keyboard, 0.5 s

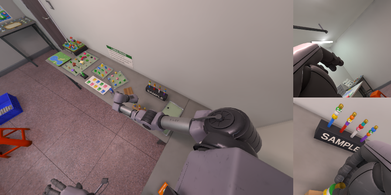R -124 821 432, -1 100 1, 83 0 55, 8, tips 15 35 124, 21 58 125, 5 58 125, -12 43 56, -28 40 51. L -378 599 -125, -77 61 19, 58 79 -19, 96, tips 15 12 123, 26 -105 124, 5 -106 125, -16 -106 122, -40 -102 103. Base. Camera 983, 0 87 50, 100 0 0

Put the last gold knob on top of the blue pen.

R> e4 thumb -1 -11 3 index 0 4 1 middle 0 7 2
